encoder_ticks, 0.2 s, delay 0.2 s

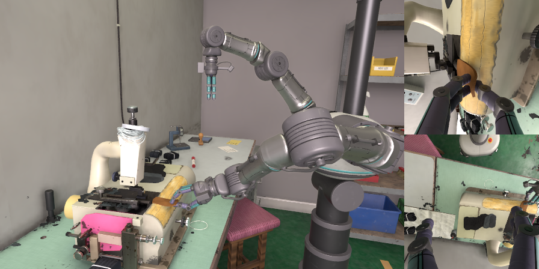R joints 145 -2 24 42 -12 -104 -72, 377 -106 393, 0 0 -100, 0 100 0, 83, tips 0 -50 96, 8 49 97, -8 49 97. L joints 110 34 42 109 6 46 -60, 467 123 146, 88 -20 -44, -43 9 -90, 0, tips 0 7 98, 8 -6 99, -8 -5 99. Torso joints 283. Camera 425 767 466, -3 -97 -22, -100 2 2
3696,2024,2320,2527,1908,863,1229,83,0,-50,96,8,49,97,-8,49,97,3299,2437,2528,3292,2115,2574,1369,0,0,7,98,8,-6,99,-8,-5,99,283

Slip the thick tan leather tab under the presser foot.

3696,2024,2320,2527,1908,863,1229,83,0,-50,96,8,49,97,-8,49,97,3297,2443,2525,3226,2079,2454,1360,0,0,-3,94,8,4,95,-8,3,95,283
